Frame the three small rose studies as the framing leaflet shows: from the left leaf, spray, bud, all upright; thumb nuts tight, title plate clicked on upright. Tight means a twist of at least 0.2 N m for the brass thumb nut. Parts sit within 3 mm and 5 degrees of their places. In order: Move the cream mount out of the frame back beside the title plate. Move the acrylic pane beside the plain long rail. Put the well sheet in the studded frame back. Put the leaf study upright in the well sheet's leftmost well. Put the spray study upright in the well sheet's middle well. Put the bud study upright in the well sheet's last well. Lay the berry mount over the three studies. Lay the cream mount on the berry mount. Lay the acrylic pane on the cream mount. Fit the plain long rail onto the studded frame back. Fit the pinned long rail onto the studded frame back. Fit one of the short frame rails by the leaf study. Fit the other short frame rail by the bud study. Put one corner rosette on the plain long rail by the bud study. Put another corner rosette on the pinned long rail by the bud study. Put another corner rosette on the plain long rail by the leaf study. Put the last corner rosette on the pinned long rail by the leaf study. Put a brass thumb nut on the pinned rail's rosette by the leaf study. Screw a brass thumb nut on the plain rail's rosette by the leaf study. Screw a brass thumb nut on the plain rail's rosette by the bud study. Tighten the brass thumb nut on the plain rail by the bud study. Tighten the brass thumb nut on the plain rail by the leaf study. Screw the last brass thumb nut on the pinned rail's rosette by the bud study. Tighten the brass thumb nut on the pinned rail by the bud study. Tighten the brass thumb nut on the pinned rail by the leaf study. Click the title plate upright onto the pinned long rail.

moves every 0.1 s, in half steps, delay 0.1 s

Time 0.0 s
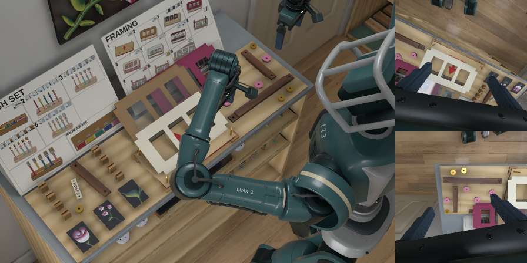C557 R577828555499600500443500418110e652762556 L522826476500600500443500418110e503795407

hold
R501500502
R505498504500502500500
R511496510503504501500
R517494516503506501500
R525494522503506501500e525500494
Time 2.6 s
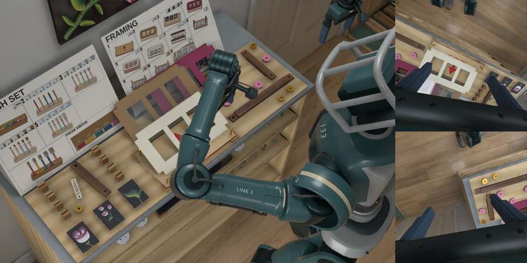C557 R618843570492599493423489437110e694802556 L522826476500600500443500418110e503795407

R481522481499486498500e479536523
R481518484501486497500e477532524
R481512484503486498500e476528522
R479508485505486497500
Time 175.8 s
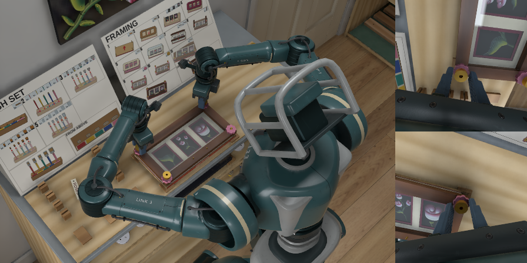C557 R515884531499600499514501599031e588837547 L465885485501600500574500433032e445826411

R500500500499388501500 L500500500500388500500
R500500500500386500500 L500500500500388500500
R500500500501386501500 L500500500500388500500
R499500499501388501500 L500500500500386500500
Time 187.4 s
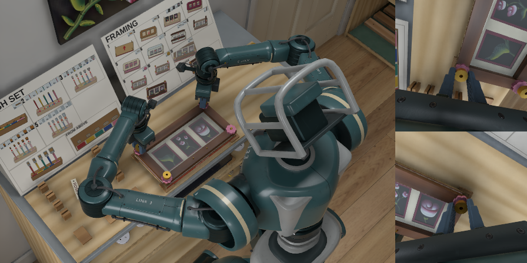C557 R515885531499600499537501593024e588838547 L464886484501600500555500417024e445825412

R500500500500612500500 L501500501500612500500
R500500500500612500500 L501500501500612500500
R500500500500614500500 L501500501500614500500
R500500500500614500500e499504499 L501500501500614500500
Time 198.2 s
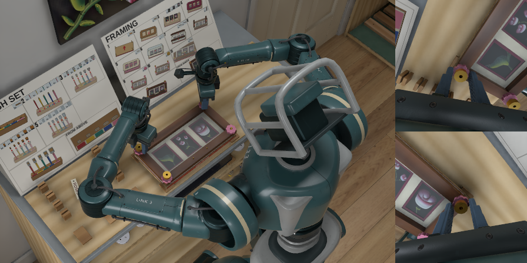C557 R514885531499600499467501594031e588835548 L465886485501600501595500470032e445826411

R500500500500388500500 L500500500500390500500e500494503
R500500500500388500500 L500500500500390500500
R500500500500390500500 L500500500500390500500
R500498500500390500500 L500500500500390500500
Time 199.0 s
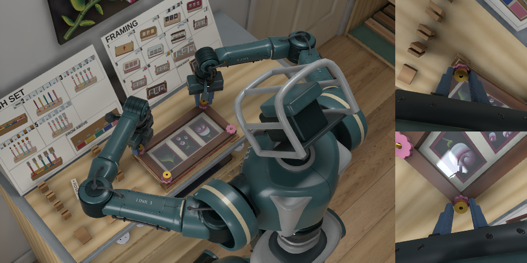C557 R515885531499600498408499460031e588833548 L465886485499600500525500597032e445827412

R500500500500390500500 L501500501500392500500
R500500500500390500500 L500500500500392500500e500498500
R500500500500390500500 L500500500500390500500
R500500500500396500500 L500500500500396500500
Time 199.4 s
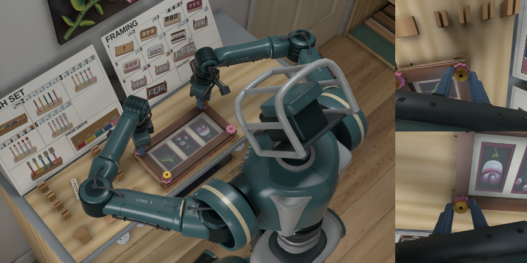C557 R515885531500600499466499406031e588832548 L465886485499600499447500585032e445827412

R500500500500434500500 L500502500500436500500
R500500500 L499500499500476500500
hold
R500500500500500500500
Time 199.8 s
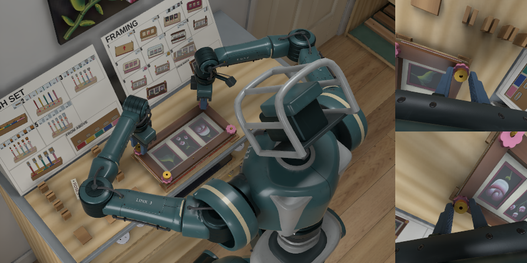C557 R515885531500600499495499400031e587831548 L465886485500600499424500566032e445827412

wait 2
R500500500500500500481 L500500500500502500481
hold
L500500500500500500500
hold
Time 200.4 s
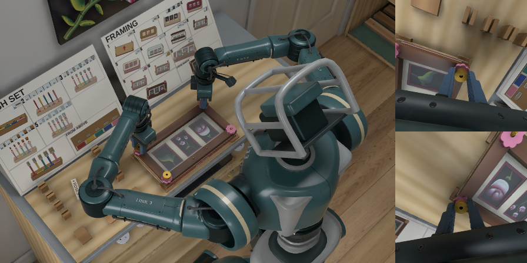C557 R515885531500600499495499400024e588831548 L465886485500600499425500566024e445827412

R500500500500508500500 L500500500500508500500
R500500500500544500500 L500500500500546500500
R500500500500582500500 L500500500500588500500
R500500500500602500500 L500500500500608500500
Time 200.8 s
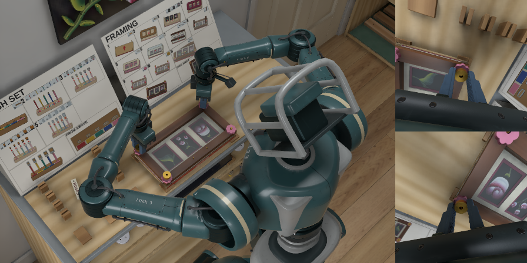C557 R515885531500600499474499404023e588832548 L465886485500600499442500581023e445827412

R500500500500606500500 L500500500500612500500e498492496
R500500500500606500500 L500500500500612500500
R500500500500606500500 L500500500500614500500
R500500500500606500500e503500500 L500500500500614500500
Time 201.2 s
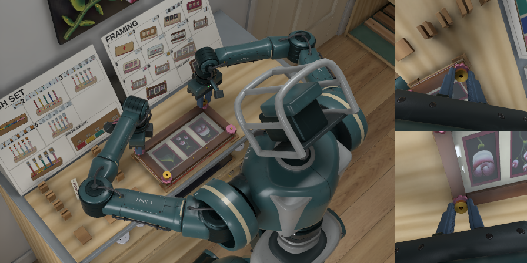C557 R515885531499600498414499450023e588833548 L465886485499600500521500598023e445826412

R500500500500606500500 L500500500500612500500
R500500500500606500500 L500500500500612500500
R500500500500606500500 L500500500500614500500
R500500500500606500500 L500500500500614500500
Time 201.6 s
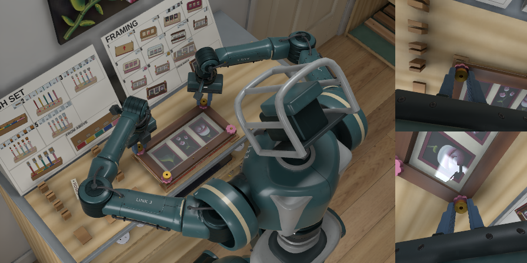C557 R515885531499600499403499526023e588834548 L465886484500600500586500550023e445826411

R499500499499606501500 L500500500500614500500
R500500500499606501500 L500500500500614500500e498494496
R500500500500606500500e500502500 L500500500500614500500
R499500501499606499500 L500500500500614500500
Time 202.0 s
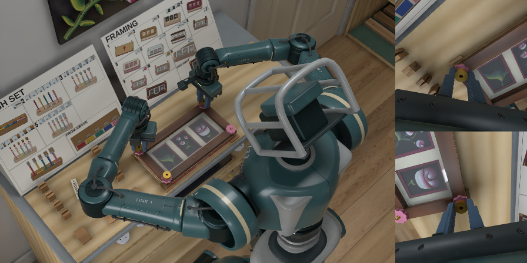C557 R515885531498600499449500586023e588836548 L465886484501600501595500469023e445825411

R499500501499606499500 L500500500500614500500
R499500501500608500500 L501500501500614500500
R499500501500608500500 L501500501500614500500
R500500500500608500500 L501500501501614499500
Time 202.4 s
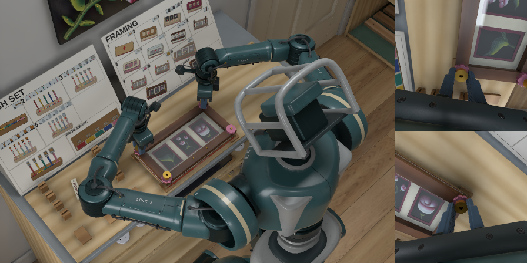C557 R515885531499600499525501597023e588837547 L464886484501600500541500409023e445825412

R500500500500608500500 L501500501501614499500
R500500500500606500500 L500500500500614500500e500492503
R500500500500606500500 L500500500501614501500
R500500500500608500500 L500500500500616500500
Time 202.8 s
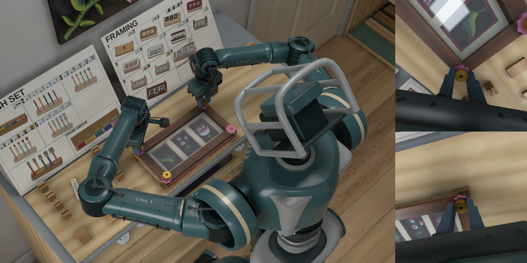C557 R515885531499600500586501552023e588839547 L465886485501600500461500408023e445825412

R500500500500608500500 L500500500500616500500
R500500500500608500500 L501500501500616500500
R500500500499608501500 L501500501500608500500
R500500500499608501500e501506499 L501500501500570500500
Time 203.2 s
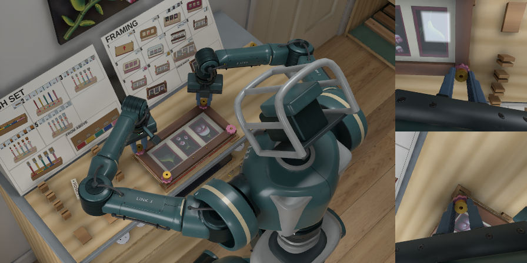C557 R515885531500600500597500476023e587842546 L465886485501600499406500467024e445825412

R500500500500602500500
R500500500499566499500
L501500499500502500500
R500500500500508500500
